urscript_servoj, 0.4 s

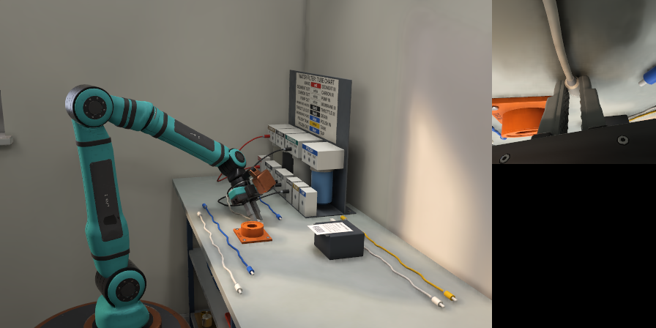R joints -14 -11 131 -44 62 105, 532 -24 17, 23 -58 -78, 93 37 0, 13. Camera -33 -1621 623, 30 92 -24, 95 -31 0
servoj([-0.2448, -0.1850, 2.2880, -0.7704, 1.0805, 1.8284])
rq_move(224)

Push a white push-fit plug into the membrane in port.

servoj([-0.2728, -0.2287, 2.2115, -0.7328, 1.1587, 1.7234])
rq_move(254)
